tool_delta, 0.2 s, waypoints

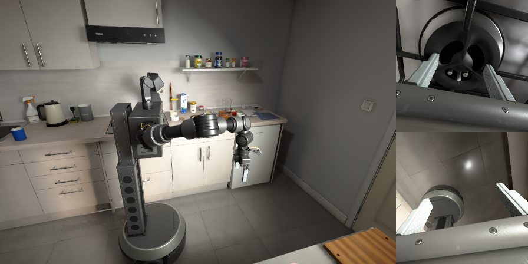R 242 621 875, 0 100 0, 14 0 -99, 110. L -474 660 1990, 0 100 0, 28 0 -96, 77. Base. Camera 1618, 0 40 92, 100 -1 0

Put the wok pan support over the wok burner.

R500500500 L500501500500500500488 B500500500
